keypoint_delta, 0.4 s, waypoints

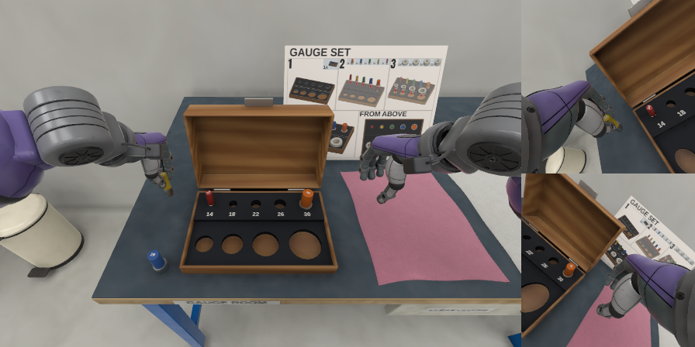R 213 330 292, 0 100 0, -17 0 99, 41, tips 15 19 125, 21 75 125, 4 74 126, -12 75 122. L -196 348 326, 0 100 0, 0 0 -100, 5, tips 14 -36 124, 22 -58 126, 4 -54 124, -12 -50 122. Base. Head 0 46. Camera 1291, 0 72 70, 100 0 0

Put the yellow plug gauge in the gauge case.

R499501501501499495500499504t500500500m499499500r500500500 L551490500498500505498500495t502486496i499510496m500502500r500499500 B500500500 E500500
